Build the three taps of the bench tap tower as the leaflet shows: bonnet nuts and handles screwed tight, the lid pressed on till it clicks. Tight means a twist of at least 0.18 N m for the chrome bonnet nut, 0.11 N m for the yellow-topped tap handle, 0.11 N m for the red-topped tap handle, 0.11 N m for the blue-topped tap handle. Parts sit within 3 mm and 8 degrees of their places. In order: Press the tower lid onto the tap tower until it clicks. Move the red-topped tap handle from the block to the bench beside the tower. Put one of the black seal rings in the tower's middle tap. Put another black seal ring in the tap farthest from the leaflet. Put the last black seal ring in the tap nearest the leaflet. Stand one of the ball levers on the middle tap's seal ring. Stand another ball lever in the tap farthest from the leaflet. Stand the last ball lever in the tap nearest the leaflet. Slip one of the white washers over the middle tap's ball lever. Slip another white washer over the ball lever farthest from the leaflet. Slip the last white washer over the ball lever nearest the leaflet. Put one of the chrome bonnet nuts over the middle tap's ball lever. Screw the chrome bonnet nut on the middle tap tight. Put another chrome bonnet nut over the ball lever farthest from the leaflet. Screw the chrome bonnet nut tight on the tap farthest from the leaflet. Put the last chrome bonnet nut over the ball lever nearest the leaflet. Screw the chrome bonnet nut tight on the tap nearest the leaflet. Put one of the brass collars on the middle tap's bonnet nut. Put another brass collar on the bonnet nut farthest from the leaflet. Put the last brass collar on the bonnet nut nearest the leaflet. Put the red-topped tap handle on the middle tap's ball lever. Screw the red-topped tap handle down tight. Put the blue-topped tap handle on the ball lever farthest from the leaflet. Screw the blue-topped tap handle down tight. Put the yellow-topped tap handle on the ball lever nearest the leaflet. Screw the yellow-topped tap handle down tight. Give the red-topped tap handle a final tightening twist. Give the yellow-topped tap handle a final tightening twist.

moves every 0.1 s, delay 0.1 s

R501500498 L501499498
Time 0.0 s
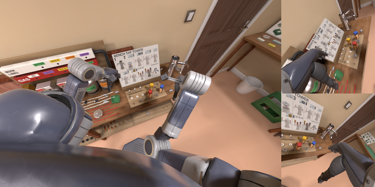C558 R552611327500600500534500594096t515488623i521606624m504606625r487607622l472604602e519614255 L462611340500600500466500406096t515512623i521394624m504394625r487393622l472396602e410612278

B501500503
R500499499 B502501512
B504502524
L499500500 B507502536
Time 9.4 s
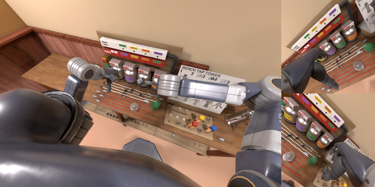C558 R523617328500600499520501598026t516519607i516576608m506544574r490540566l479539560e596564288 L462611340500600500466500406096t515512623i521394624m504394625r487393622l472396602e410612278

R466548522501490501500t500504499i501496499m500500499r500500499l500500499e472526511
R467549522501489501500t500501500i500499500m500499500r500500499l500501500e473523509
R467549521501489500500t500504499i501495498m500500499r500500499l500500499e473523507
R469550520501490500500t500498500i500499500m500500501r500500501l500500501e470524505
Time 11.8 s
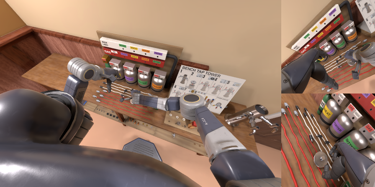C558 R487678349500600500483500599023t516520606i517573607m506544575r490540566l479539560e555592292 L462611340500600500466500406096t515512623i521394624m504394625r487393622l472396602e410612278

R499509498
hold
hold
hold
hold
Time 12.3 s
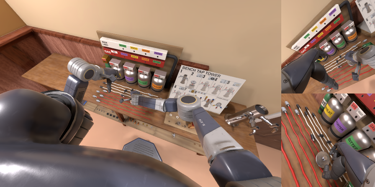C558 R487681349500600500483500599023t516520606i517573607m506544575r490540566l479539560e554593291 L462611340500600500466500406096t515512623i521394624m504394625r487393622l472396602e410612278

R500498499
Re500499503 Le498501506
Re502502504 L501498499e495502511
Re505506504 L501498499e493503515
Re506508504 Le493503516
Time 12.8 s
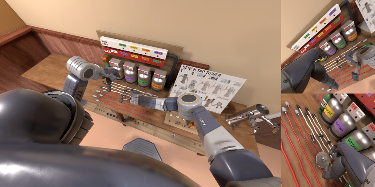C558 R487678349500600500483500599023t516520606i517573607m506544575r490540566l479539560e555591292 L462608340500600500466500406096t515512623i521394624m504394625r487393622l472396602e408610282

Re506510504 Le492504517
Re506510504 Le493503518
Re506510504 Le493503518
Re505510504 Le494503517
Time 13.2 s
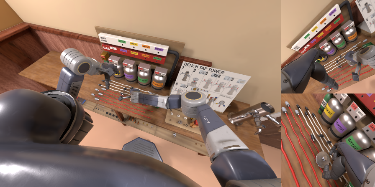C558 R487670349500600500483500599023t516520606i517573607m506544575r490540566l479539560e558588294 L462600340500600500466500406096t515512623i521394624m504394625r487393622l472396602e405604289

R500499499e504509503 Le496503515
Re503508503 L501500498e497502512
R501500499e502506502 L501500498e497502509
Re501504501 Le499502505
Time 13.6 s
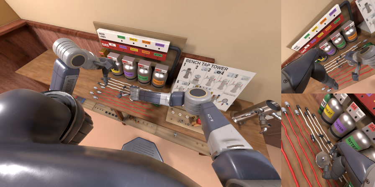C558 R486663349500600500483500599023t516520606i517573607m506544575r490540566l479539560e560584295 L462593340500600500466500406096t515512623i521394624m504394625r487393622l472396602e403598294

hold
hold
hold
R500501499
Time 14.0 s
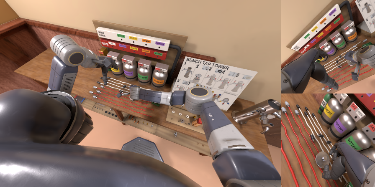C558 R487662349500600500483500599023t516520606i517573607m506544575r490540566l479539560e561584295 L462592340500600500466500406096t515512623i521394624m504394625r487393622l472396602e404597295

R501502505
R502504510
R503509511
R503512509
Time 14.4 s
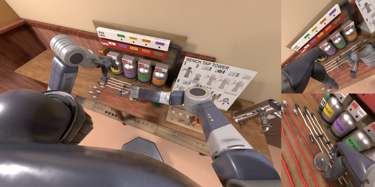C558 R487665353500600500483500599023t516520606i517573607m506544575r490540566l479539560e559585295 L462592340500600500466500406096t515512623i521394624m504394625r487393622l472396602e404597295

R502515505
R501517501
R501515499
R500512499e492503499
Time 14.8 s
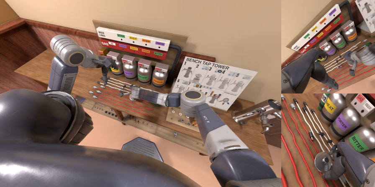C558 R488672355500600500483500599023t516520606i517573607m506544575r490540566l479539560e556588293 L462592340500600500466500406096t515512623i521394624m504394625r487393622l472396602e404597295

R500509499
R501505499
hold
hold
